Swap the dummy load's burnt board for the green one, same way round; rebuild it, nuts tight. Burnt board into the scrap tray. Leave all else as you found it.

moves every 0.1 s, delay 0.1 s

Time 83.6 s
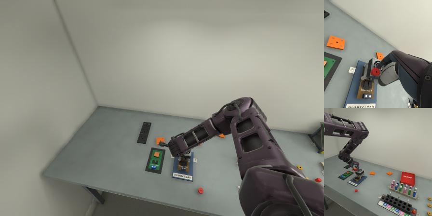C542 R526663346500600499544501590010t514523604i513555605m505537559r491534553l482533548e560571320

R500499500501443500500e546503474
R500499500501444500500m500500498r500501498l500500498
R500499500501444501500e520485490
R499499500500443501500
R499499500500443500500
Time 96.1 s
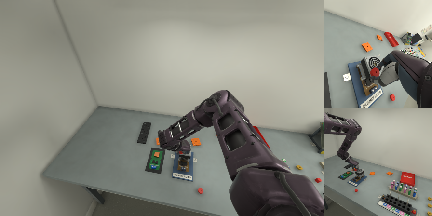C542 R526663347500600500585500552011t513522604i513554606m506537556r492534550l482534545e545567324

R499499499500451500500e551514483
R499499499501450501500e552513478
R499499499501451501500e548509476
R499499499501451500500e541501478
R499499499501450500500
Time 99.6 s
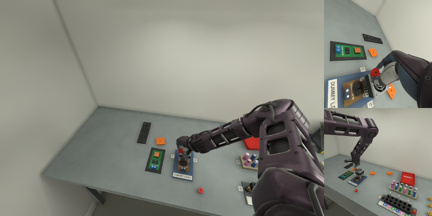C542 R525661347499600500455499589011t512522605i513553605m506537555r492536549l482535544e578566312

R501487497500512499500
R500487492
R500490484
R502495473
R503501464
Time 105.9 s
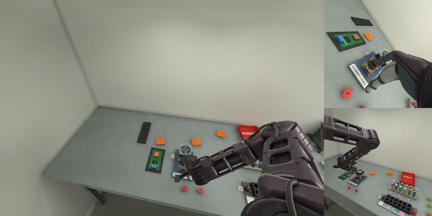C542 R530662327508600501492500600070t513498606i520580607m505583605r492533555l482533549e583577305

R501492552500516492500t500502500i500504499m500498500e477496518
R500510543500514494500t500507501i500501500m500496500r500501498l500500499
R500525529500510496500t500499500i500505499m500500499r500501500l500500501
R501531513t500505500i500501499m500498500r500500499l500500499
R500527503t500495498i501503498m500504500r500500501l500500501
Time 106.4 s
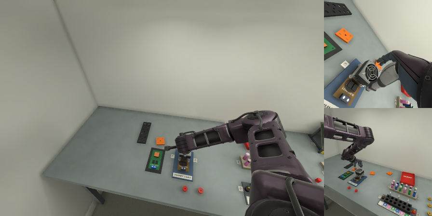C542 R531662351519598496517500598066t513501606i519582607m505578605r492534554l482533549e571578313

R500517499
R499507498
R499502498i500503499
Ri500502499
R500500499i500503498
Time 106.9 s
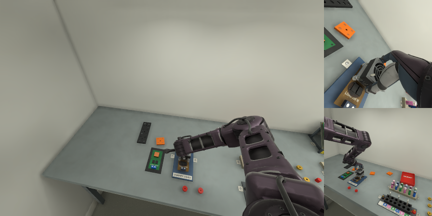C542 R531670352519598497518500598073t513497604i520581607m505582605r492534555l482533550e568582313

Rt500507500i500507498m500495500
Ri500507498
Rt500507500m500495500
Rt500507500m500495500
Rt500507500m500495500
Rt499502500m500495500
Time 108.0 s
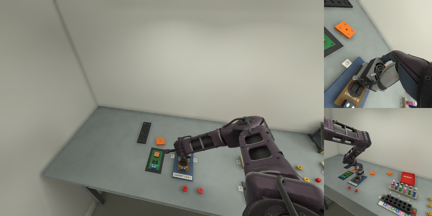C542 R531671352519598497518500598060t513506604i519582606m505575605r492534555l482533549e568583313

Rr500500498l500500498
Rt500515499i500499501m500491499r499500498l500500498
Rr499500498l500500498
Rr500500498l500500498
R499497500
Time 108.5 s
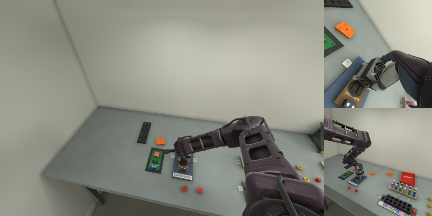C542 R532670352519598497518500598058t513507605i519581607m505575605r491534551l482533546e568583313

R499486500m500492499r500501498l500501498
R499473499e508484502
R500463499
R505462499
R521473498t501517498r500501499l500501499
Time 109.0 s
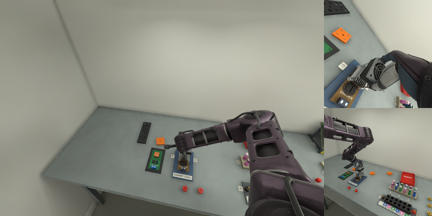C542 R532659352519598497518500598058t513506605i519580607m505574605r492535548l482534544e571577313

R536487496
R545498495
R546506495
R544513495
R542519496t500515499i500497501r500501499e514498487
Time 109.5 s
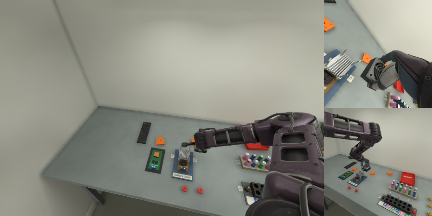C542 R552656351519598497518500598058t513508604i520581607m505575605r492536547l482535543e586571305

R540523496
R541525496
R540525496
R539525496
R536526496
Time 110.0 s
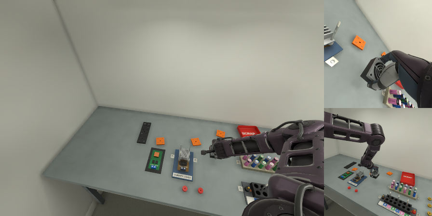C542 R574669349519598496518500598058t513508605i520581607m505576605r492536547l482535543e591572299

R529526497
R517525498
R506523499
R500515500
R499507500
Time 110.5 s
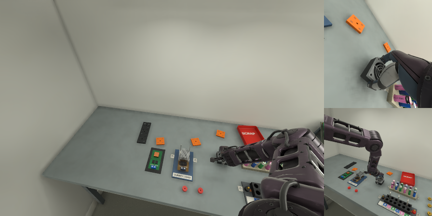C542 R585683348519598496518500598058t514508605i520581607m505576605r492536547l482535543e589579298

hold
hold
hold
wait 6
R499500499499500502500
R500502500499500503500
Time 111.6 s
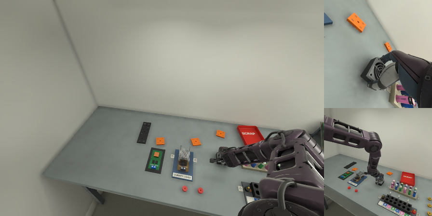C542 R585684348519598497518500598058t513508605i520581607m505576605r492536547l482535543e588581299

R500502500499500502500
R499502499t500511499i500498500m500493499
R499501499t500504500i500499500m500497500
Rt500499500i500501500m500501500
Rt500496500i500502500m500503500
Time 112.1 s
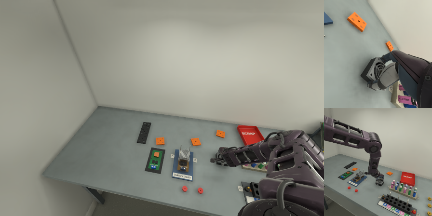C542 R585685348516599495518502598058t514508605i520580607m505576605r492536547l482535543e588582299

Rt500495500i500502500m500505500
Rt500488500i500504499m500506500r500499504l501498502
Rt499491500i500505499m500504500r500499503l500498505
Ri500506498r500498506l500499503
Rr500500503l500500502
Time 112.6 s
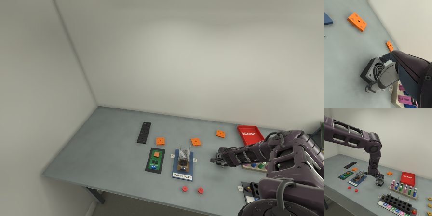C542 R585685348516599495518502598074t513497605i520584606m506582605r492535549l482533545e588582299

Ri500502499r500501503l500500501
Ri500499500r500500502
Ri500497500l500500501
Ri501499500l500500501
Ri501501499r500499501l501500501
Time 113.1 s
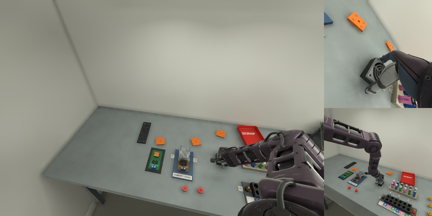C542 R585685348516599495518502598074t513496605i519582606m506583605r492535554l482533547e588582299

Rl501500501
R499491499i500503498r500499501l501500502
R499478499i500503498e509482499
R488469500i500503498
R472466501i500503498
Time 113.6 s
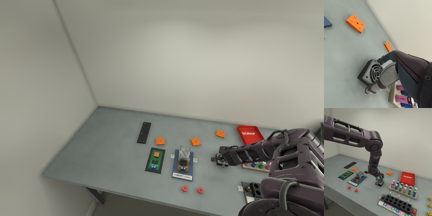C542 R585681348516599495518502598073t513496605i520579607m506583605r492534555l482533550e590578298

R458467503501500501500i500503498
R452470503i500503498
R449472503i501504498
R448473504500500501500i501504498
R446476504i501504498e484497517
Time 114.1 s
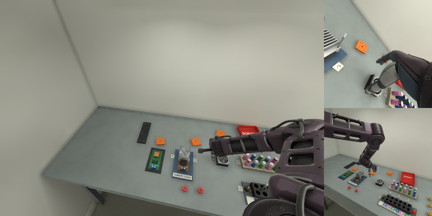C542 R565665349515599496518501598073t513496605i519579607m506583605r492533555l482533550e591571300

R445482503i500503498e477501521
R443489504501500500500i500503498e470506524
R443498504501500501500i500503498e464511524
R459517502i500504498
R480538501i500504498
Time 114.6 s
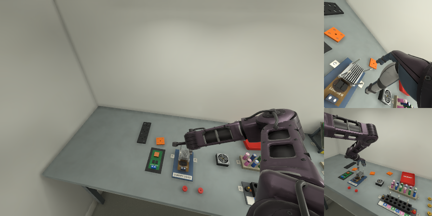C542 R536657352514599497518500598073t513496605i520579607m506583605r492533555l482533550e577573311

R495543500i500504498
R500534498
R501521498
R500510499i501503498
R499503499i501503498
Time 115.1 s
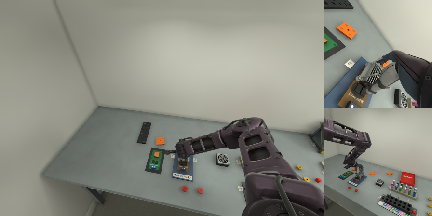C542 R531674352514599497518500598073t513496605i519579607m506583605r492533555l482533550e567584313

Ri501504498
R499500499i501505497
Rt500504501i500507498m500498500
Rt500512502i500501500m500494500r500501499l500500499
Rt501522501i499493502m500489500r500500497l500500498
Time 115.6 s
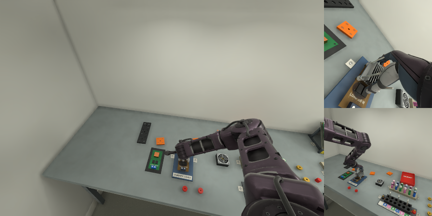C542 R531675352513599497518500598074t513496605i520583606m506582605r492533555l482533550e567585312

Rt501521500i499490502m500489499
Rt501516498i500491501l500500498
Rt501515498m500492499r500500498l501500498
Rt500516498m499491499r500500498
Rt500518498i500496500m499490499r500500498l500500498
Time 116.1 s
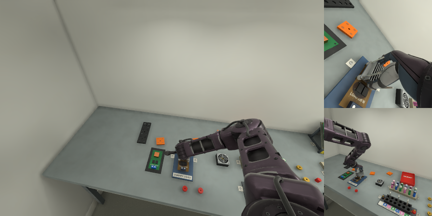C542 R531675352514599497518500598056t513507605i520576607m506575605r492534551l483533547e567585313

Rm500489499r500500498l500500498
Rm500489499r500500498
Ri500496500r500501498l500500498
Rl500501498
hold
R499490500e503492502
R499478500t500519498r499501499l500501499e508485502
R500467500e513480501
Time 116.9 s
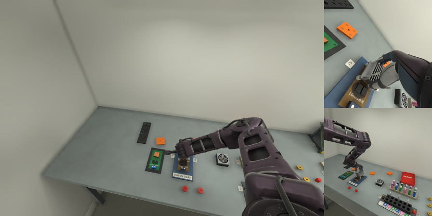C542 R531673352514599497518500598055t513507605i520576607m505575605r492534548l482534543e567584313

R500460500
R503459498
R507461495
R518473487
R531488478
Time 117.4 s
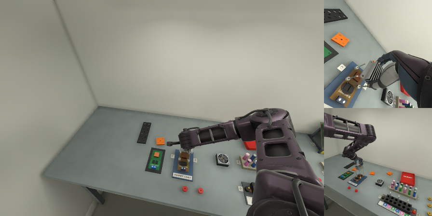C542 R533654351513599498518500598055t513508605i520576607m505575605r491535547l482535543e576573311

R539500472
R539508472
R538514473
R535519475
R534522475
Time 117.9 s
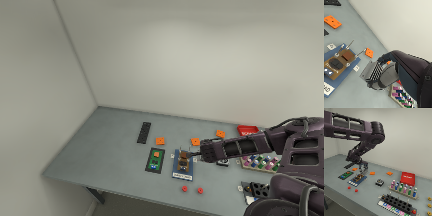C542 R553657337513599498518500598055t513508605i520576607m505575605r491535547l482535543e592570299

R535523476
R535523476
R535524476e506501491
R532524478e503502495
R528524480e501507496
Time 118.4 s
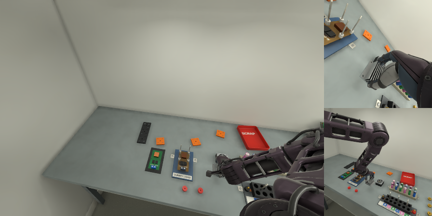C542 R572670325513599497518500598055t513508605i520576607m505575605r491535547l482535543e598570292

R519525486e498513498
R508525494e493516504
R501519498
R499510500
R499503500
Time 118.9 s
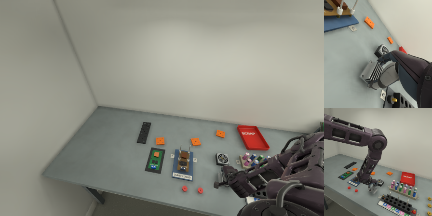C542 R579682320513599497518500598055t513508605i520576607m505575605r491535547l482535543e596576292

hold
hold
hold
hold
R498502500500500496500
R497505500500500494500
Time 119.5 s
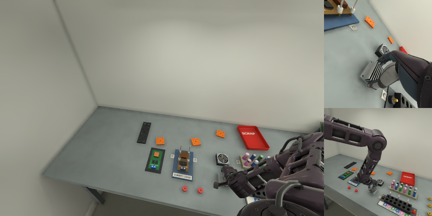C542 R579682320514599497518500598055t513508605i520576607m505575605r491535547l482535543e595577292

R497505499500500495500i499495500m501489499r500501499
R498503499t500513499i499496500m501492499
Rt500504500i500499500m500497500r500501500
Rt500499500i500501500m499501500r500499501
Rt500497500i500503500m499503500
Rt500495500i500504500m500505500
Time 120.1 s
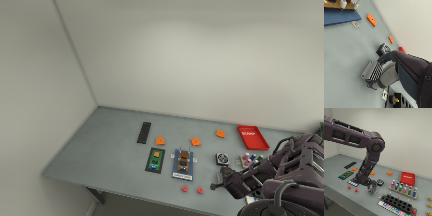C542 R579684320520598497518499598057t513507605i520577606m505576605r492536547l482535542e593580294

Ri500504500m500504500
Rt500494500i500501500m500504500r500500501l500500501
Rt500495500r500498502l500498504
Rt500495500i500500499r500499505l500499503
Rt500497499i500501499r500499504l501498503
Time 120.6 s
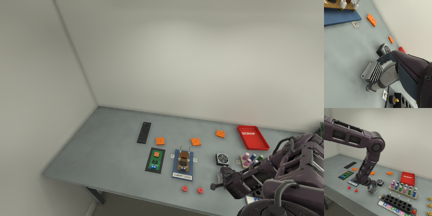C542 R579684320520598497518499598069t513500605i520581606m505582605r492534549l482534544e593579294

Rt500498499i500502499l501500504
Rr500500502
Rr500500502
R499498500t500499500
R498489501r500500502l500500501
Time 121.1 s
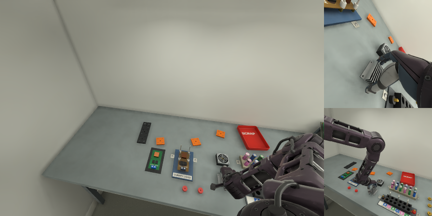C542 R579684320520598497518499598073t512497604i520582605m505582605r492533554l482533549e593579294

R495479503501500501500t500506500i500494500m501494500
R485475509502500502500t500512500i500488500m501488500
R474474517502500502500i500488500
R467475521502500503500t500511500i500488500m500488500
R466476522503499503500t500502500i500499500m500499500
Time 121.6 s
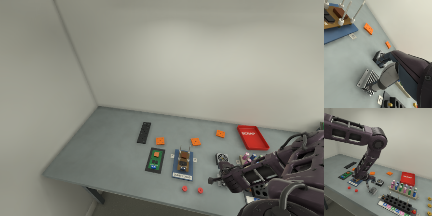C541 R573674324517598499518497598054t513505605i520572605m506573605r492533555l482533550e595574293

R466477522503499504500t500506500i500497500m500497499r500500499
R466477522503500504500t500503500i500496500m500495500r500501500
R466477523503500504500t500504500i500495500m500495500e491497512
R465478523503500504500t500504500i500496500m500496500r500500501e489497514
R464482524504500503500t500506499i500497499m500498499r500500499
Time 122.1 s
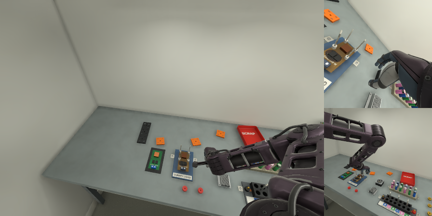C542 R555662336511599504518494598040t513512605i520565605m506565605r492534555l482533550e593572297

R462488524504500504500t500502500i500499500m500499500r500499500
R461494525503499504500t500506499i500497499m500496499r500500499
R463501524503499504500t500499500i500501500m500500501r500500501
R475518516503500503500i500501500
R487534508e478520509
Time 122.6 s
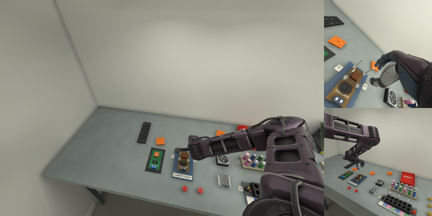C542 R535657349504599510518489598031t513518604i520561605m506561605r492534555l482533550e582576306

R495542502m500501500e479522506
R499542499e481523502
R500536498
R500528499
R500516500
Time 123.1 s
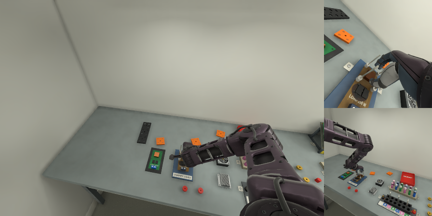C542 R532677352502599512518488598035t512516604i520563605m506563605r492534556l482533550e572587309

R500506500
R500502499
hold
hold
Rt500504501i500496501m500495500
hold
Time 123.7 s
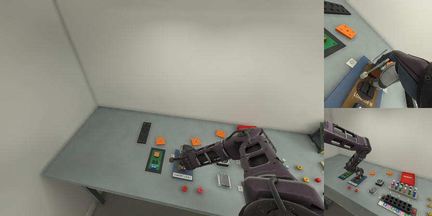C542 R532681352502599512518488598035t513516604i520563605m506563605r492534556l482533550e570590308

Rt500504500i500495500m500495500
Rt500506500i500493500m500494500
Rt500506500i500493500m500499500
Rt500505500i500499500
Rt501506498i499496498m499496498r500500499
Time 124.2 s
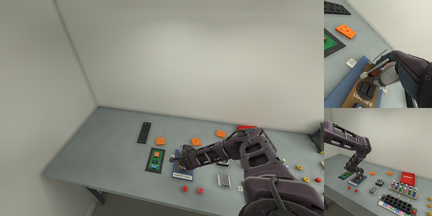C542 R532681352502599512518488598026t513520605i520558606m506558606r492533555l482533550e570590308

Rt501513496i499492497m499492497r500500498l500500498
Rt502518494i499489497m499489496
Rr500500497
Rl501500498
Rt501517495r500500498
Rr500500498l501500498
hold
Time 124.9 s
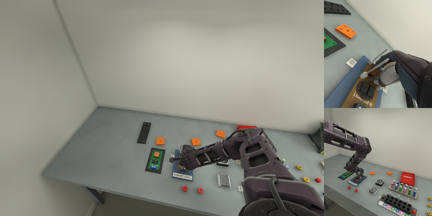C542 R532682352502599512518488598023t513521604i520557605m505557605r492533551l483533546e570590308

Ri498490497m500491497r500500498l500500498
R499494499
R499483499r500500498l500500498
R499471500
R499463500e515477502
R499460499e516476501
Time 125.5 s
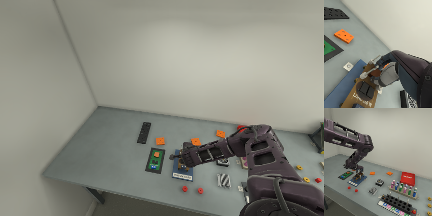C542 R532673351502599512518488598023t512521604i519557605m505557605r492533549l482533544e573587308

R499459499t501518495r500501499l500501499e516477499
R505464497e518479495
R515472493
R527483488
R536494484r499501499l500501500
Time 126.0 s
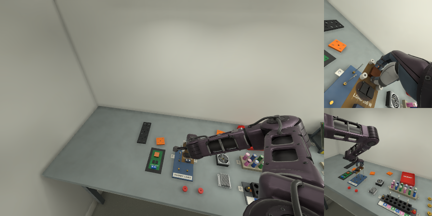C542 R537655350502599512518488598023t512521604i519557605m505557605r492534548l482534543e583575306

R537508483
R534521484
R528530488
R523536490r500501500
R518538491
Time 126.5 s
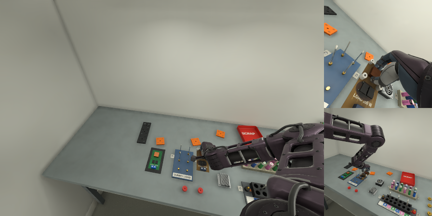C542 R554664343502599512518488598023t512521604i519556605m505557605r491535547l482535543e592573298

R515537493e490518504
R510533495
R504528497
R501520498
R499510499
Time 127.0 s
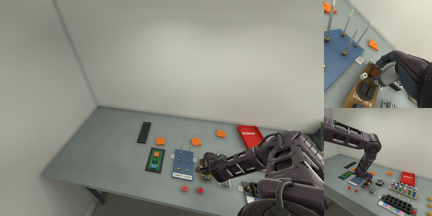C542 R560682340502599512518488598023t512521604i519556605m505557605r492536547l482535543e587583299

R499503500
hold
hold
R499499499
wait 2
R499502500498500500500
R499504501496500500500
R499503500
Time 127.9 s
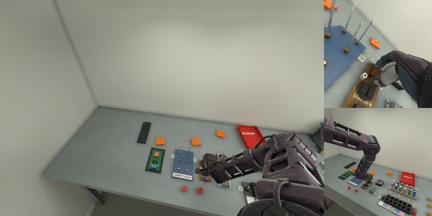C542 R560685340502599511518489598023t512521604i519556605m505557605r492536547l482535543e585585299

R500502500t501514496i500493498m500494498
R500501499499500500500t500505499i500498499m500498499
Rt500499500i500501500m500501500
Rt500497500i499503500m500503500
Rt500495500i499505500m500505500
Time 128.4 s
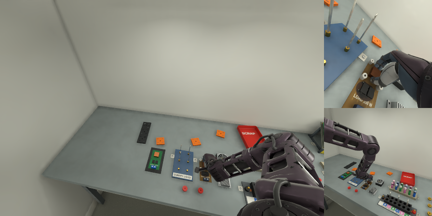C542 R560686340502600508518492598025t512520605i520557605m505558605r492536547l482535543e585585300

Rt500495500i500506500m500506500r500500503l500498502
Rt501497500i501504500m500504500r500499503l500499502
Rr500500504l500498505
Rr500500503
Rt500501500r500500503l500500502
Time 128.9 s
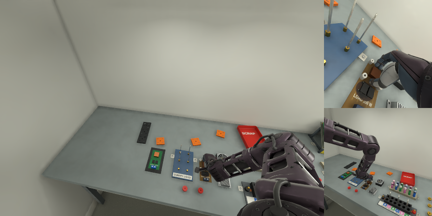C542 R560686340502600508518492598036t513515605i520563605m505564605r492535550l482534545e585585300

Rl501500501
Rr500500502l501500501
hold
R499498500l500500501
R499488499r500499501l500500501
R499476499l500500501
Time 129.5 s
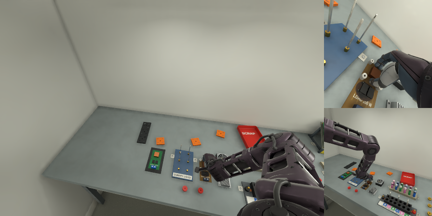C542 R560685340502600508518492598035t513516605i520563605m505564605r492535554l482533549e585585300

R499464499
R499455500r500499501e519470492
R496450500e519468490
R490453501
R473470505501500500500
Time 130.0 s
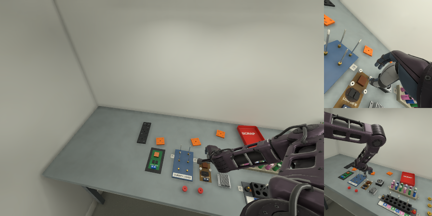C542 R559664340502600508518492598035t513516605i520563605m505564605r492534555l482533550e594572296

R456490509
R447503512
R446508513
R447513511501500500500
R449516510e457521524
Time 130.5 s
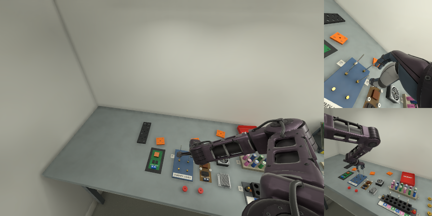C542 R536661346502600509518491598035t513516605i520563605m505564605r492533555l482533550e585576304

R451517510501500500500e455520521
R451517510501500500500e455521516
R450518510501500500500e453522511
R450517510501500500500e452520508
R451517509e452519504
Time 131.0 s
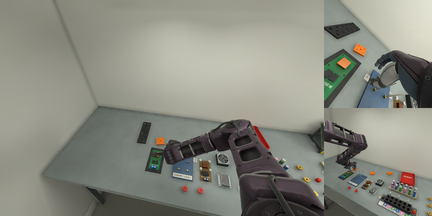C542 R510671352502599510518489598035t513516605i520563605m505564605r492533555l482533550e561588314

R456516508501500500500e456518500
R467516506e465515497
R482515503e478512496
R492510500
R498505499
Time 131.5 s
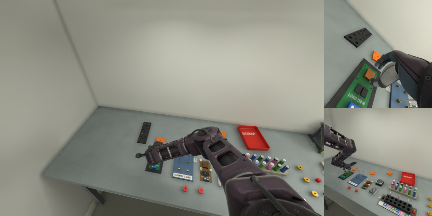C542 R493680355503599511518489598035t513516605i520563605m505564605r492533555l482533550e540596314

R500501499501500500500
R500500499
hold
hold
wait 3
R500500499
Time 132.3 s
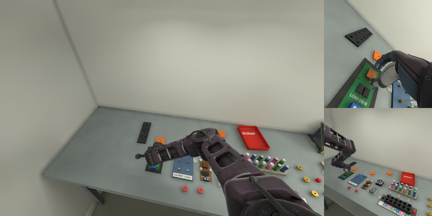C542 R493680355502599512518488598035t513516605i520563605m505564605r492533555l482533550e539597313

hold
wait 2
R499508499
R499516500
R499513500
R499506500
